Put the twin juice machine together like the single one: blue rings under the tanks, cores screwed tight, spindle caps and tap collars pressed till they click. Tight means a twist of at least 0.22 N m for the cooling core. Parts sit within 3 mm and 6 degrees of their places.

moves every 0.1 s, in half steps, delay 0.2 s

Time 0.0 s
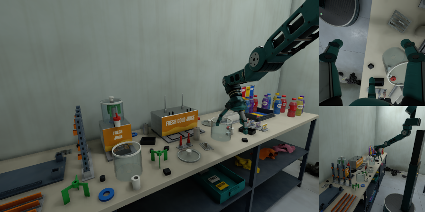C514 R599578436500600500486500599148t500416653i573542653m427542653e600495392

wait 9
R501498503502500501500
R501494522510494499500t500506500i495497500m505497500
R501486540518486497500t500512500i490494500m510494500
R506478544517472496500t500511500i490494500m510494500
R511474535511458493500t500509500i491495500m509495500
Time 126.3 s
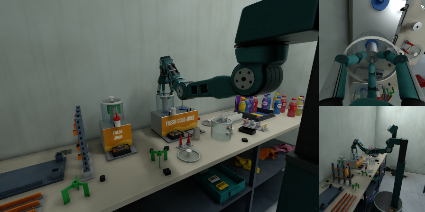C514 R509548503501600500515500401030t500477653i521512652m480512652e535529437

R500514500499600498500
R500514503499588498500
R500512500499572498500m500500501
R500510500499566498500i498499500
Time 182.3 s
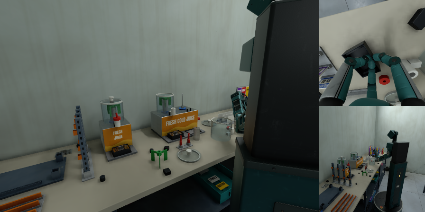C514 R645607484500600500403500523000t500493652i510506652m494504652e610576431

R489448509511490495500m517490489
R473440508517482491500i483490489
R459446506521476490500m517490488
R449446505523474490500t500514492i481489488m519489487
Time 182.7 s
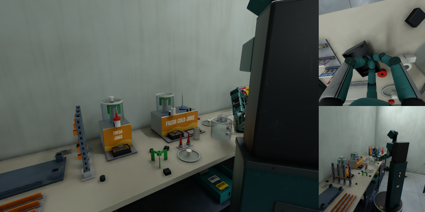C514 R644600486503600505402502518000t500493652i510506652m494504652e609575431

R445446503523474490500
R441446505523474492500
R439444506523474494500
R433444508521472494500
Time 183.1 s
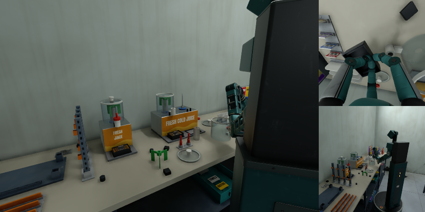C514 R632588487508597524400508500000t500494652i510505652m494503652e602581429

R429450508520470496500
R423456509518468498500
R417464508514468497500
R409474508508466497500
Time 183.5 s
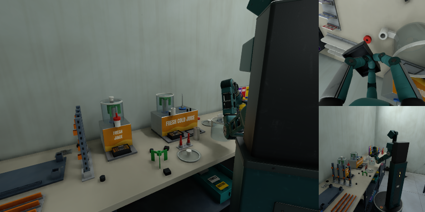C514 R617576489504591541403514479000t500494652i510505652m494503652e595582429

R405486505504464496500
R405496501500464496500
R404506495496466496500
R407520487491468493500
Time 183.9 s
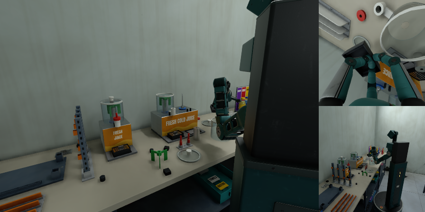C514 R597571491495589546412518456000t500494652i510505652m494503652e586583429

R411534480485468493500
R422550477481472490500
R432558478477476488500
R443558487473478487500
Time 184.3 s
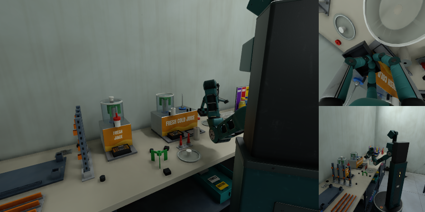C514 R576577487490593536427518434000t500494652i509505652m494503652e576585426

R452556496471482489500
R459550506471484489500
R463548511473484489500
R473546510479488492500
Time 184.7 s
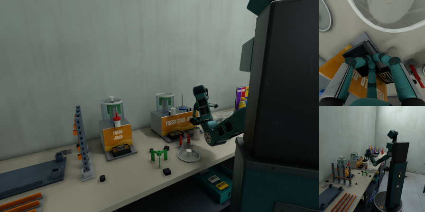C514 R564590484496599514439509421000t500494652i509505652m494503652e570586423

R485540507486492495500
R496524502
hold
R500500500
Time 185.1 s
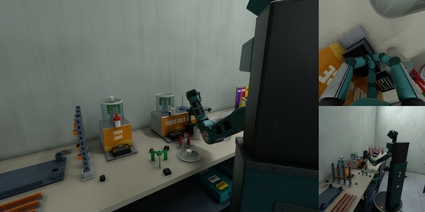C514 R559600486501600500446500416000t500494652i509505652m494503652e567584424

hold
hold
R500500502504498502500
R500502502508494505500
R500508502
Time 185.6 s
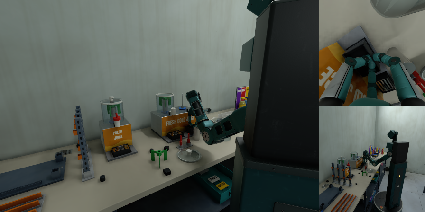C514 R559600486501600500446500416000t500494652i509505652m494503652e567585423

R500514502
R500516500
R500518500502500500500
R500512500
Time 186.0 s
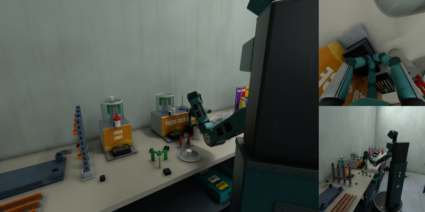C514 R559602487499600503449502414000t500494652i509505652m494503652e568587422

R500504500
R500502500
hold
hold
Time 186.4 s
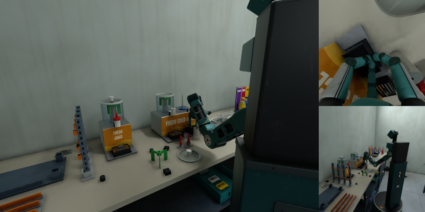C514 R559604486499600504449503414000t500494652i510506652m494503652e568588420

hold
Rt500507496i490494494m510494494
Rt500501500i499500500m501500500
Rt500499500i501500500m499500500
Rt500498500i501501500m499501500
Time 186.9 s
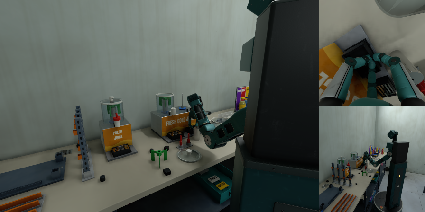C514 R559604486499600504449503414000t500494652i510506652m494504652e568588420

Rt500498499i501501499m498501499
Rt500498499i502501499m498501499
Rt500491500i507504499m492505499
Rt500490501i508505500m491505500
Ri505503501
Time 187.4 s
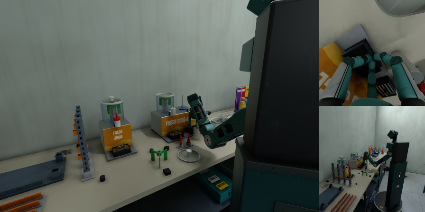C514 R559604486499600504449503414006t500490651i513507652m491505652e568588420

Ri501500501
Rt500498500
hold
hold
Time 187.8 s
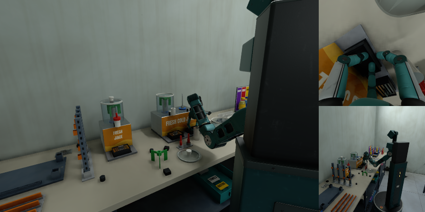C514 R559604486499600504449503414024t500481652i519511653m483510652e568588420

R502466500
R506432501502500498500i499499500
R520412498510500497500t500501500
R531404493517500493500
R529398489521498492500
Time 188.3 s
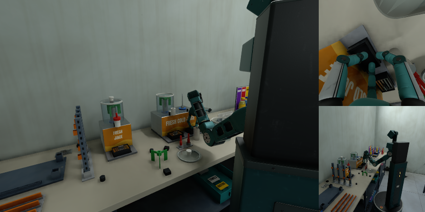C514 R560597487499600505449504414024t500480652i518510653m483510652e567585423

R521396488523498490500
R519398486523498490500
R519402486521498490500
R520424484517498491500
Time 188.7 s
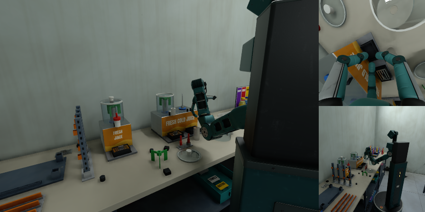C514 R566575485504598521450520416023t500481652i517510653m483510652e565579427

R516452483511498493500
R509476491506498497500
hold
hold
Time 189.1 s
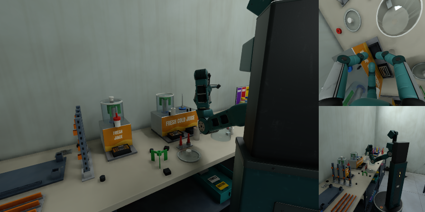C514 R570558482510594533453534418023t500481652i517510653m483510652e563574431

R500502500
B500500499
B497500494
B492500484
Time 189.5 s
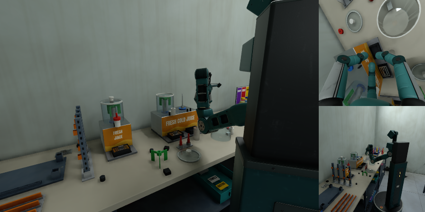C514 R570557482510593534454535419023t500481652i517510653m483510652e563573431

B487500471
B482501459
R502498498 B478501450
B474501443
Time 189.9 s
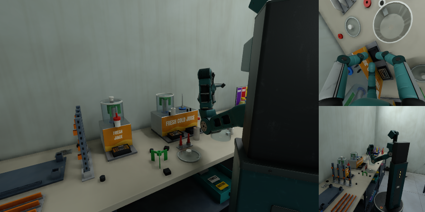C514 R577557478512593534449535422023t500481652i517510653m483510652e565573429

B470502435
R500498498 B467502428
R501498496 B466502425
B466503424
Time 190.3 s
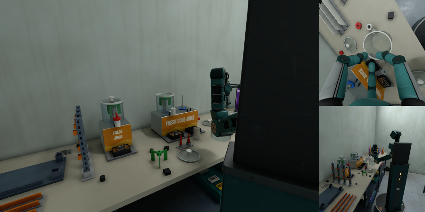C514 R598557466518593531435535433023t500481652i517510653m483510652e576573420

B465503423
B466503427
R498500501 B467502430
B470502435
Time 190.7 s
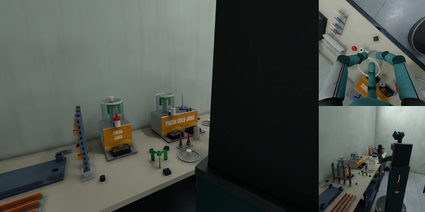C514 R620557444525593526421535450023t500481652i517510653m483510652e588573406

B473502441
B477502450
B482501460
R500500503 B487501472
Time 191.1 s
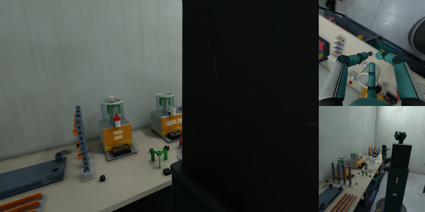C514 R633557423529593521413535466023t500481652i517510653m483510652e595573391

B492501482
R500502503 B496501492
B496501499
B491501503
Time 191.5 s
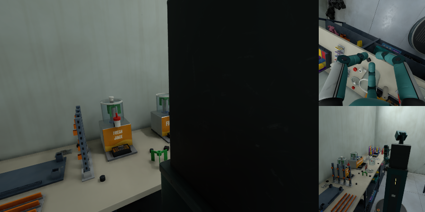C514 R637557415531593518410535473023t500481652i517510653m483510652e597573384

R497498500 B483501507
B476500512
B469500516
B462500518
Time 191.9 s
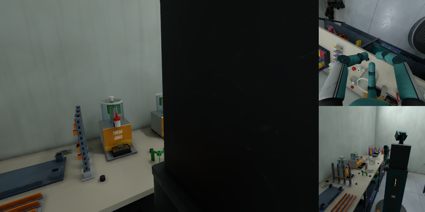C514 R632558413531593518410535472023t500481652i517510653m483510652e593573382

B457500520
B452499524
B446499526
B442498526
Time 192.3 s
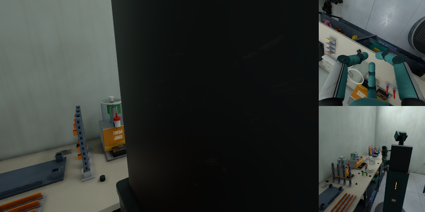C514 R611557408530593520412535468023t500481652i517510653m483510652e575573376

R497498499 B438498527
B435498528
B432498528
B431497529
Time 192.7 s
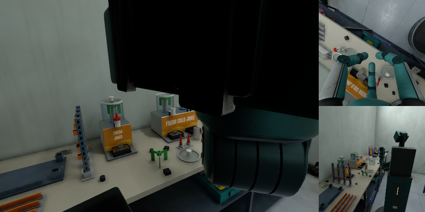C514 R581557400528593522415535462023t500481652i517510653m483510652e548573365

B429497529
B429497527
B429498526
B429498526
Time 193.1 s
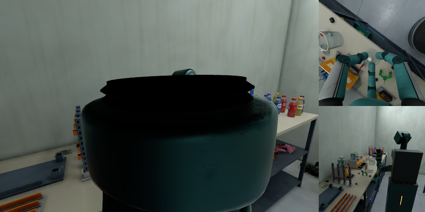C514 R545557387526593524418535454023t500481652i517510653m483510652e516573350

B431498526
B434498526
B438498524
B441498522
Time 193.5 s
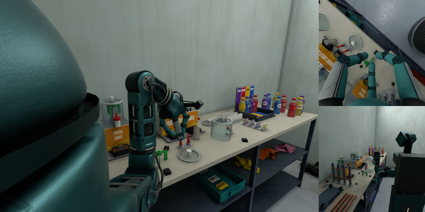C514 R512557371524593527422535448023t500481652i517510653m483510652e486573331

B444498520
B450498518
R502500499 B455499515
R504502501 B461499512
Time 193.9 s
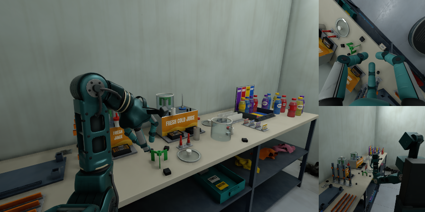C514 R485557355522593528426535442023t500481652i517510653m483510652e462573313

B467499512
B474499510
B481499506
B487499504
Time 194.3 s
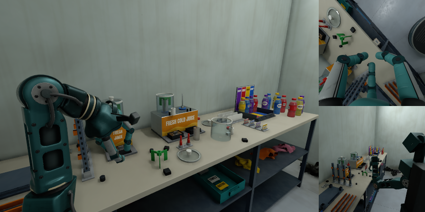C514 R469557344521593529429535439023t500481652i517510653m483510652e446573300

hold
B500499504
B504499512
B507499522
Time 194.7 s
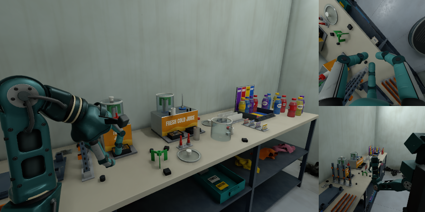C514 R465557340521593529429535439023t500481652i517510653m483510652e441573296

R498500500 B511500531
B514500539
R498500502 B517500547
B519500553
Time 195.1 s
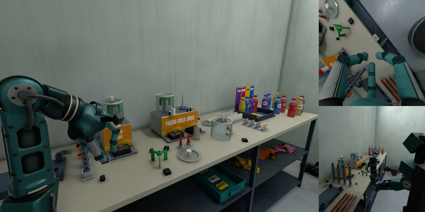C514 R459557345519593531433535434023t500481652i517510653m483510652e439573298

B522501561
R498500500 B524501568
B526501574
B528502579
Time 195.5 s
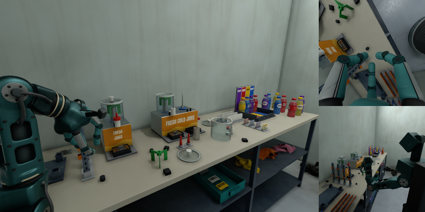C514 R442557355514593533445535425023t500481652i517510653m483510652e430573305

B529502584
B530503586
B531503587
R498500500 B532503587
